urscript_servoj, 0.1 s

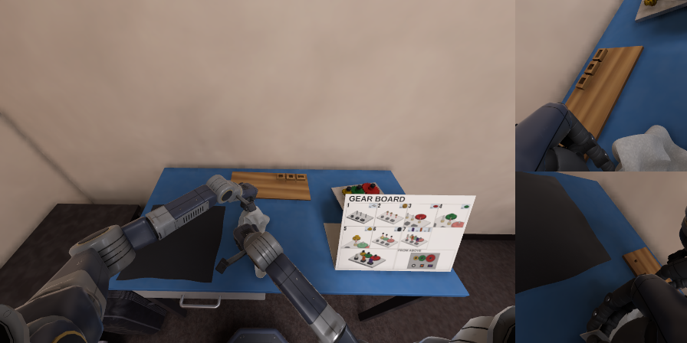R joints -28 5 -14 97 -9 -66 17, 396 50 947, 0 0 -100, 89 45 0, 0, tips 17 39 122, 24 55 125, 7 54 124, -10 43 56, -22 42 51. L joints 26 52 -84 69 47 -44 8, 570 34 947, 0 0 -100, -79 61 0, 0, tips 14 -29 123, 18 -42 122, 6 -45 63, -10 -43 56, -22 -42 51. Torso joints 755. Base. Head 0 46. Camera 114 1 1617, 70 0 -72, 0 -100 0
servoj([-0.4901, 0.0810, -0.2509, 1.6981, -0.1590, -1.1532, 0.2924]) # right
rq_move(254) # right
set_thumb([0.017, 0.039, 0.122]) # right
set_index([0.024, 0.055, 0.125]) # right
set_middle([0.007, 0.054, 0.124]) # right
set_ring([-0.010, 0.043, 0.056]) # right
set_little([-0.022, 0.042, 0.051]) # right
servoj([0.4603, 0.9063, -1.4730, 1.2032, 0.8254, -0.7757, 0.1455]) # left
rq_move(255) # left
set_thumb([0.014, -0.029, 0.123]) # left
set_index([0.018, -0.042, 0.122]) # left
set_middle([0.006, -0.045, 0.063]) # left
set_ring([-0.010, -0.043, 0.056]) # left
set_little([-0.022, -0.042, 0.051]) # left
set_torso([0.755])
set_base([0.000, 0.000, 0.0000])
set_head([0.0022, 0.7993])

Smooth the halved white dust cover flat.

servoj([-0.4802, 0.0660, -0.2442, 1.7412, -0.1504, -1.1673, 0.2719]) # right
rq_move(255) # right
set_thumb([0.017, 0.050, 0.119]) # right
set_index([0.022, 0.047, 0.122]) # right
set_middle([0.006, 0.049, 0.122]) # right
servoj([0.4631, 0.9135, -1.4652, 1.2251, 0.8292, -0.7853, 0.1450]) # left
rq_move(254) # left
set_thumb([0.017, -0.047, 0.118]) # left
set_index([0.021, -0.028, 0.115]) # left
set_little([-0.021, -0.041, 0.052]) # left
set_base([0.000, 0.000, 0.0002])
